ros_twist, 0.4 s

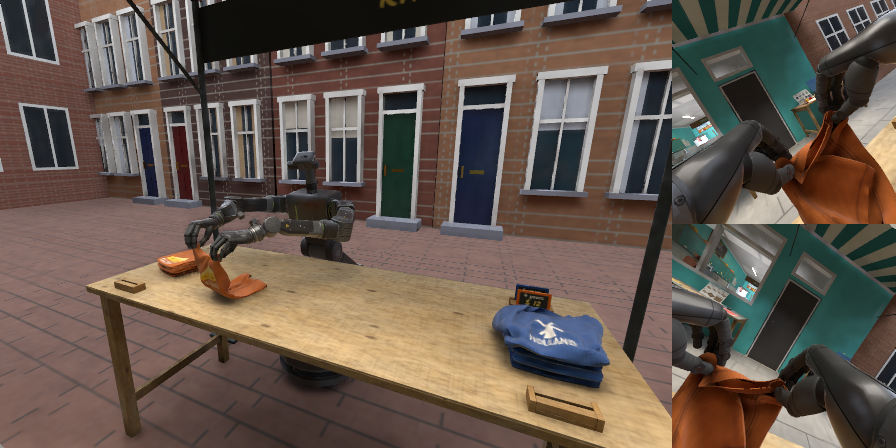R 789 11 209, 58 21 -78, 79 5 61, 0, tips 16 43 122, 21 57 125, 4 56 125, -12 52 122, -28 54 109. L 787 126 187, 54 -32 -78, -77 19 -61, 3, tips 16 -40 123, 21 -57 125, 4 -58 125, -12 -59 121, -28 -54 109. Base. Camera 1430 1050 545, -82 -53 -22, -54 84 0

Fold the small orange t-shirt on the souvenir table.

right_twist: {linear: {x: 0.025, y: -0.003, z: -0.012}, angular: {x: -0.01, y: -0.09, z: 0.00}}
right_gripper: {position: 0.000}
right_thumb: {thumb_x: 0.000, thumb_y: 0.000, thumb_z: 0.000}
right_index: {index_x: 0.000, index_y: 0.000, index_z: 0.000}
right_middle: {middle_x: 0.000, middle_y: 0.000, middle_z: 0.000}
right_ring: {ring_x: 0.000, ring_y: 0.000, ring_z: 0.000}
right_little: {little_x: 0.000, little_y: 0.000, little_z: 0.000}
left_twist: {linear: {x: 0.030, y: -0.006, z: -0.005}, angular: {x: -0.01, y: -0.09, z: 0.00}}
left_gripper: {position: 0.000}
left_thumb: {thumb_x: 0.000, thumb_y: 0.000, thumb_z: 0.000}
left_index: {index_x: 0.000, index_y: 0.000, index_z: 0.000}
left_middle: {middle_x: 0.000, middle_y: 0.000, middle_z: 0.000}
left_ring: {ring_x: 0.000, ring_y: 0.000, ring_z: 0.000}
left_little: {little_x: 0.000, little_y: 0.000, little_z: 0.000}
cmd_vel: {linear: {x: 0.000, y: 0.000}, angular: {z: 0.000}}
